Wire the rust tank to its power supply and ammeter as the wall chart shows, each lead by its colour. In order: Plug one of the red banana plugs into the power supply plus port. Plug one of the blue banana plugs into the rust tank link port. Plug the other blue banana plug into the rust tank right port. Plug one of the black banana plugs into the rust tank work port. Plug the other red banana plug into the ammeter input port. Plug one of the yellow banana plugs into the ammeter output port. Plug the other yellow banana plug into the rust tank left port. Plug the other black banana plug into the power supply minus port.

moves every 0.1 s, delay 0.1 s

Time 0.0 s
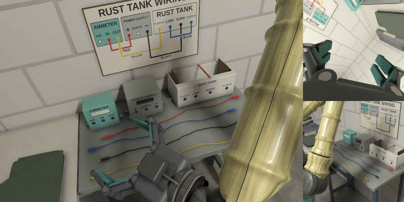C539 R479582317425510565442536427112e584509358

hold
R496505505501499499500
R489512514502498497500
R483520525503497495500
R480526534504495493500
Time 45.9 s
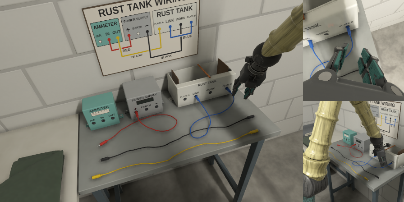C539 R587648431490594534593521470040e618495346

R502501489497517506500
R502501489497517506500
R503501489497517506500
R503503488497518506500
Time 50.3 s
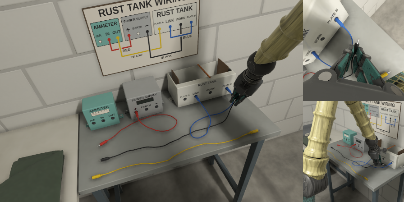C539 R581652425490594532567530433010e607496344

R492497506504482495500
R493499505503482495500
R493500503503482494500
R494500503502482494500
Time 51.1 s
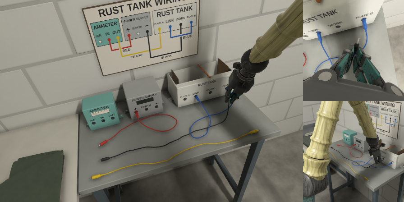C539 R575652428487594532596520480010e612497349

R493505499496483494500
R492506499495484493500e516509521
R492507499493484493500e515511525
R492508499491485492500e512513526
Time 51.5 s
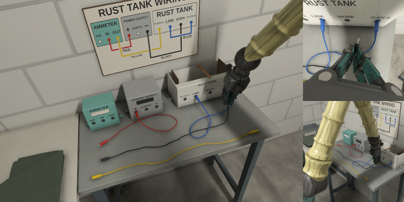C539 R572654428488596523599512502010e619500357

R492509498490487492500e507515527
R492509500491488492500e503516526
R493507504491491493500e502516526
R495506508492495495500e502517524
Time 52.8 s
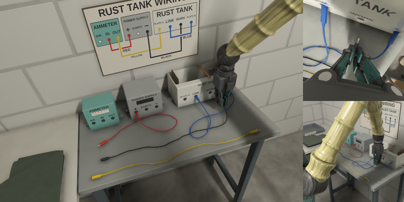C539 R567659431500600500597500526010e623511375

R493500509
R487500519
R487501521
R491501517
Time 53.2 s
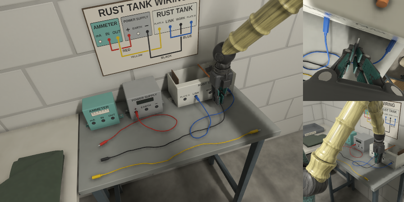C539 R564660437500600499597500526010e622513377

R495499514
R496499512
R496500513
R496500513
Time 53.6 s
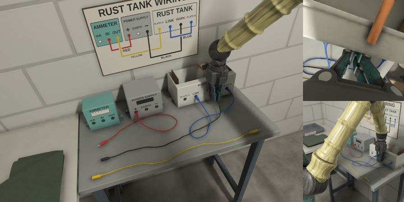C539 R562660442500600499597500526010e620516381

R497500511
R498500508
hold
R498500508502500500500
hold
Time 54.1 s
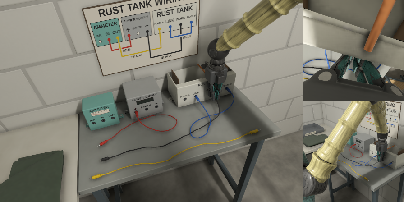C539 R562660443501600498597500526010e620517382

R498500507
R499500503
R500500500
R501500499
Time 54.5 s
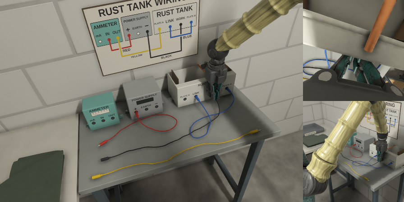C539 R562660443501600498597500526010e619517382

hold
hold
R500500499500500500514
hold
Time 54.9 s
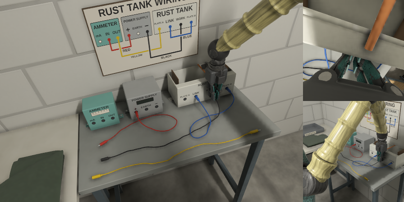C539 R562660443501600499596500526010e619516381

hold
hold
hold
hold
R499487494505499502500
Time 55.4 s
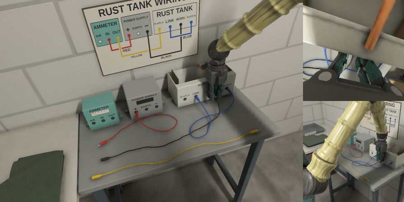C539 R562660443501600499597500526024e619516381

R496477487509498503505e504477471
R485476481512494504500e496476467
R473485480513490505507
R467492482513488506500
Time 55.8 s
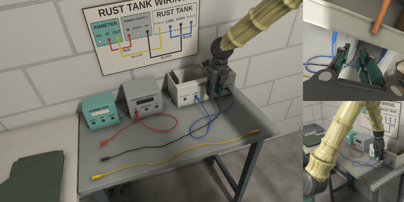C539 R560654440497600508596500528030e619509371

R465493482512488506503
R464492481510486505500
R462494481509484503500
R462496483507483502500
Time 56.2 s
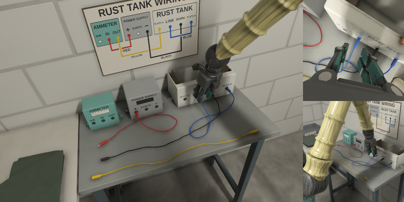C539 R544649431486595527588500548038e608503360

R462497483505482501500
R463498484504482499500
R463499486503482497503e491506507
R463499486503482497500e493507511
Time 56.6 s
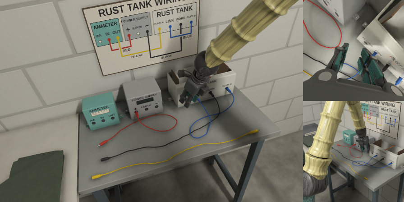C539 R527648425478593530572495569038e601503357

R465500486503482497500e492507511
R466500487503483496500e490508510
R465500487503483496500
R464499487504482497500
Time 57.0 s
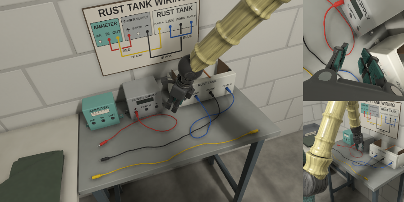C539 R512648419476593528551488585041e596506361

R465500486504482497500
R464499486504482497500
R464500486504482498500
R465500487505482498500
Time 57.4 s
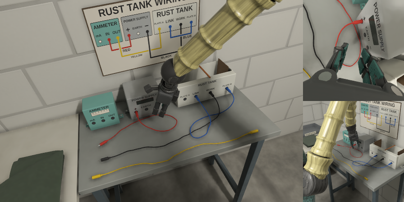C539 R496648414474593526526481595041e591510365

R465500487505482498500
R464500486505483499500e486512509
R463502486505483499500
R462503485504482499500
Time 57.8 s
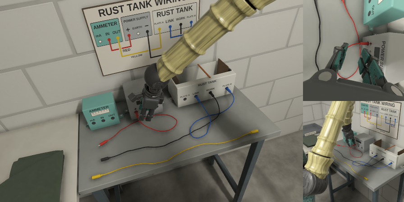C539 R480648409470592525499473596041e584515368

R461505484504482498500
R459509484504482498500
R458512483504482498500
R457515482503483497500
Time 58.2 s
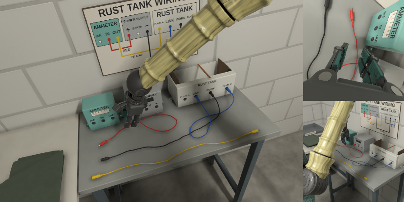C539 R463650403467592522473468591041e575523373

R459517482502484496500e472533515
R465517484501487497500
R473513489501490498500
R484507493501494499500
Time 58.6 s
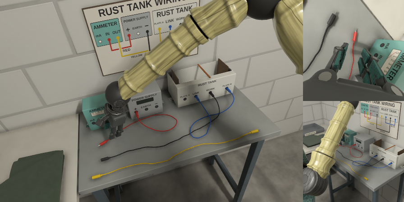C539 R445658396468593517450468581041e564536379

R493503496
R498500499500499500500
hold
hold
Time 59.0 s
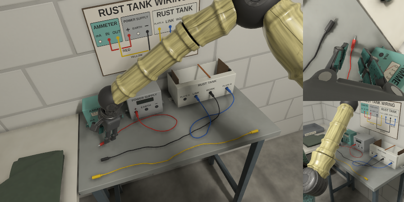C539 R441660394468593516445468577041e560540380

hold
R498503500498501496483
R495507501496501491500
R493511502494500487500
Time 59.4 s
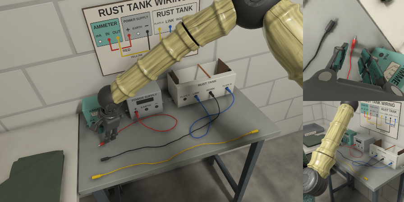C539 R441660395469594515445469578040e559541380

R493512503494500486500
R494512502494500486500
R495512500494500487500
R497513500496500490500
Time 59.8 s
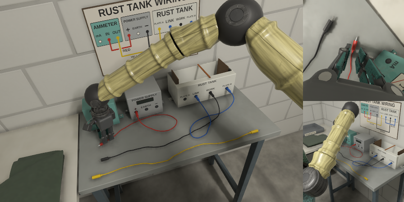C539 R438665396489599505441489580024e552554384

R499512500497500493500
R500508499498500496500
R500505500
hold
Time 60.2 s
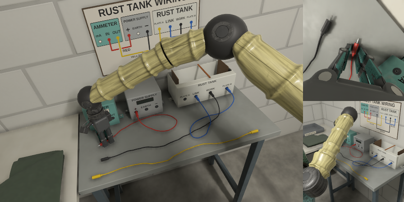C539 R437669396500600500440500580024e546562384

R501503500501500500476
hold
hold
R499502501500500500500
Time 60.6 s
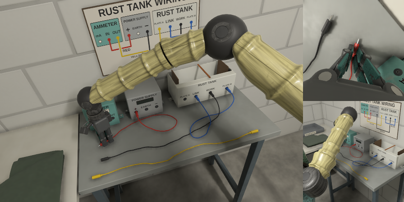C539 R437669395501600500440501580011e545561384

hold
hold
hold
R500490501500502502500e507494503
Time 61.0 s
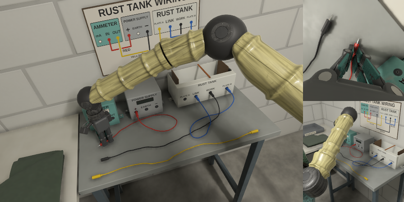C539 R437669395501600500440501580010e545562384

R500479501500505505500e513485503
R500475500500509509500e518479503
R501480498500512511500
R500485499501514512500
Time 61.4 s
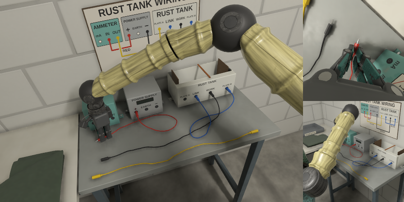C539 R437662395492600501448495586010e550556385

R500488500501514512500
R500488499502514512500
R501488499502514512500
R501490499501515510500
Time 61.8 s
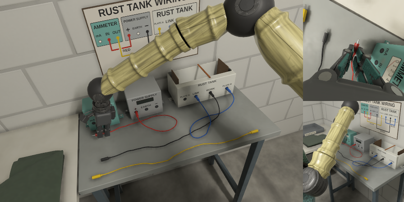C539 R437657395475597507470485594010e557545382

R501491500500516509500
R500493500499517507500
R501494499498517506500
R501495500497517505500
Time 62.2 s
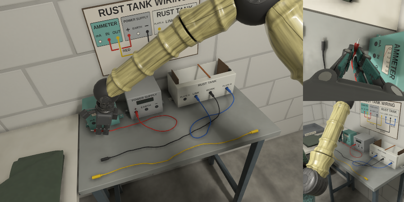C539 R437653395466593514496483598010e558535374

R501496499496518504500e495489482
R501497500495518503500
R500498499495517503500
R501499499494517503500
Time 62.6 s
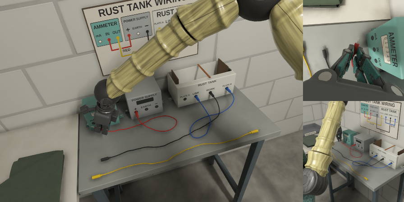C539 R438652395465592518523490597010e556530366

R501500499493517503500
R501500500493516503500
R501500500494517503500
R501501499494517502500
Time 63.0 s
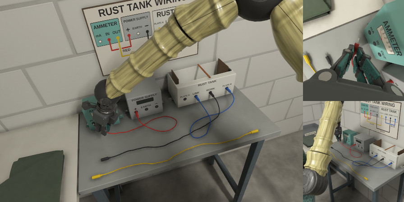C539 R438652395465592518547500588010e554528361

R501502499495517501500
R501502500495518500500
R501502499495518499500
R501503499495517497500
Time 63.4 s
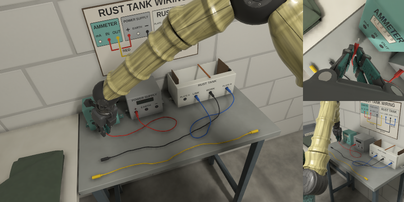C539 R439653395469593520568508572010e550527354

R501505499495517496500
R502507500494516494500e488509495
R502506499494515492500e488512501
R502506499493515491500e490515508
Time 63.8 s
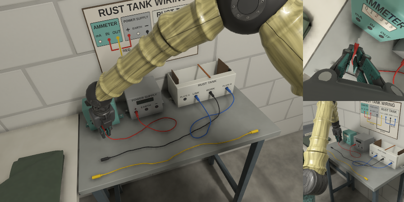C539 R439655395480596518585507553010e544529350

R502507499493515492500e492517515
R501508500492514492500
R501507502491512492500
R499506505491509494500
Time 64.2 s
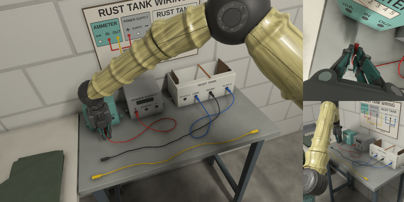C539 R440657394494599511594502535010e540536355

R498506508492505496500
R499504508495502498500
R499501504
R499499501
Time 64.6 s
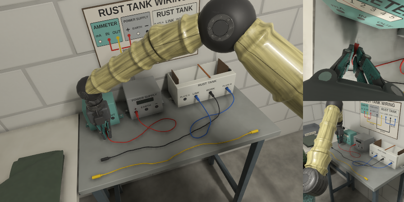C539 R439660398501600500597499526010e539544361

hold
hold
hold
hold
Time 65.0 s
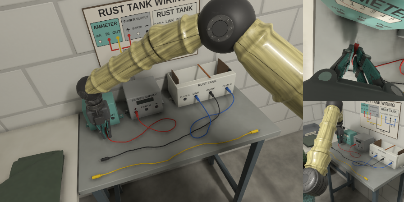C539 R439660398501600500597499526010e538544362

hold
hold
R494500509
R488500518
R487501520
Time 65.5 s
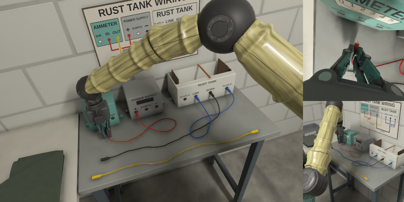C539 R438659399501600500597499526010e538545362

R491501517
R495499514
R496499513
R496500513
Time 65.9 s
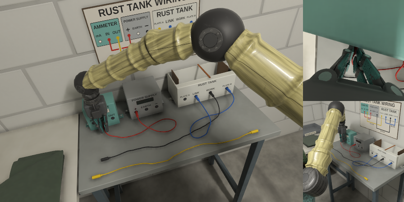C539 R434660407501600500597499526010e535552365

R496499512
R497500510
hold
R498500507
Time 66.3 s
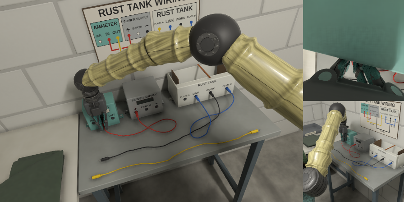C539 R434660410501600499597499526010e535555367

hold
R498500506
R499500503
R500500499
R501500499
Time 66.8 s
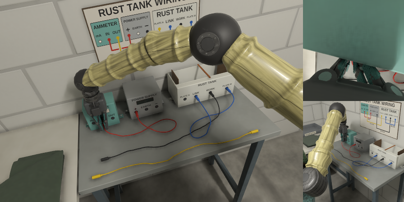C539 R434660410501600499597499526010e535554367

hold
R501499499
hold
R501499499500500500514
hold
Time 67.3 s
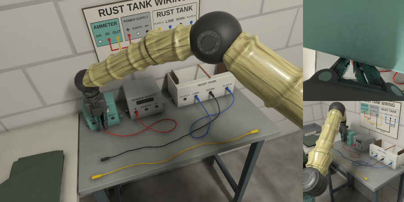C539 R434660410500600500596500526010e535553366

hold
hold
hold
hold
R500500500
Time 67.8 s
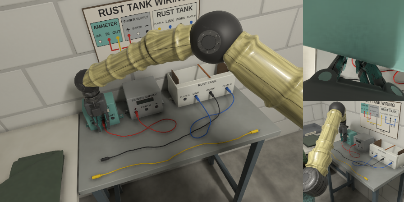C539 R434660409500600500596500526025e535553366

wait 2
R502488493504499502500
R503478486508497504504e511468482
R504477481509493507500e515463480
R504486480509489509505e517465481
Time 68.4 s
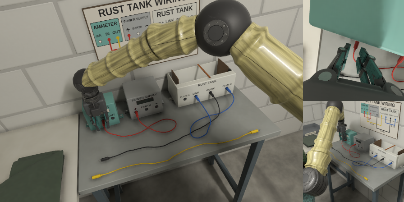C539 R434654405496600508595501530029e537546362

R504493481508487510500
R503493479507486511503
R503493479507485511500
R504494479506485509500
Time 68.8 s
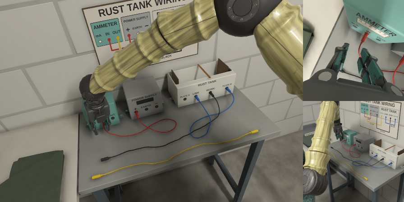C539 R436650397478596518587511549036e544533355

R504495480505484507500
R504496480505483505504
R504497481505482502500
R503498482505482501500
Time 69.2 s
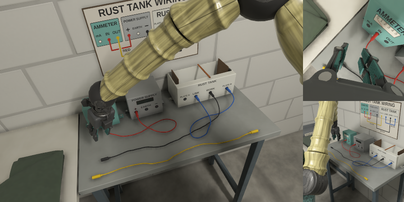C539 R437649388465592519571513569040e551525352

R503499484506483499500
R503500484506483498500
R503500484506482497500
R503501484506482497500
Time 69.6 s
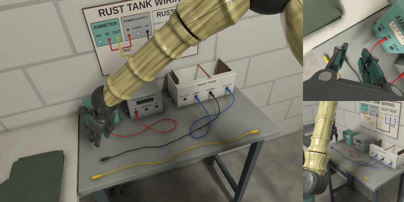C539 R438648381462591517550505586040e554522352

R503502484506483497500e505500506
R504503483506483497500
R504506482506482497500
R504508481506482497500
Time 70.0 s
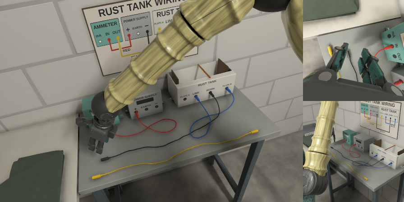C539 R439649374462591515526494596040e556522355

R504510478505483497500
R505512476505483496500
R505515475504483496500
R505517475504483495500
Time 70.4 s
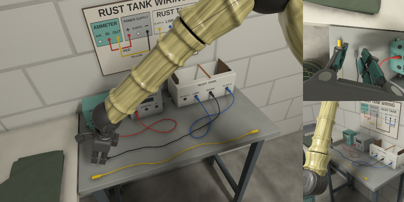C539 R441654364463592513499486599040e555523355

R504515479504486496500
R504512483503489497500
R503507489501494498500
R502503496500497499500
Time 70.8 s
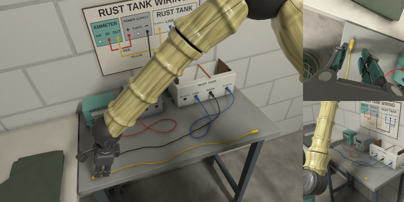C539 R443660355466594510479482596040e552526355

hold
R500500500500500500500
Re500501502
hold
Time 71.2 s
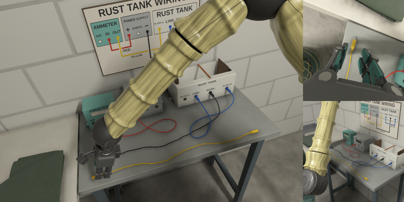C539 R443660355466594510478482596040e552526356

hold
R497502500499501495484
R494505500497501490500
R492509501496501487500
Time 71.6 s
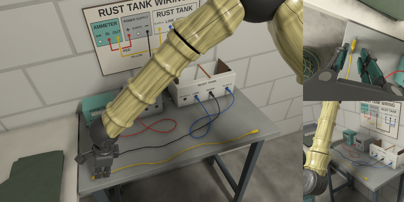C539 R442661355471595509478484596026e552528358

R492511501496500486500
R493511500497500486500
R495511500497500487500
R497512500497500489500
